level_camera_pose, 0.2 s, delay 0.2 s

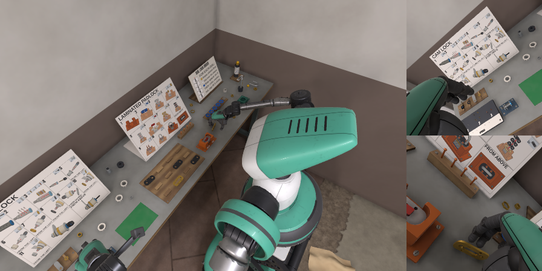R 80 1093 976, 1 100 1, -87 0 49, 50, tips 15 14 124, 24 79 125, 6 80 125, -10 41 66, -22 39 60. L -275 746 157, 0 100 0, 82 0 -57, 96, tips 15 12 123, 21 -106 124, 4 -106 125, -13 -107 122, -28 -104 102. Base. Camera 1127, 0 77 64, 100 0 0
R520773494501600501413500549050t500500500i500500500m500500500r500500500l500500500 L431686289500600500582500443096t500500500i500500500m500500500r500500500l500500500 B500500500

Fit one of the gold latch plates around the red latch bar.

R520774494501600501409500542050
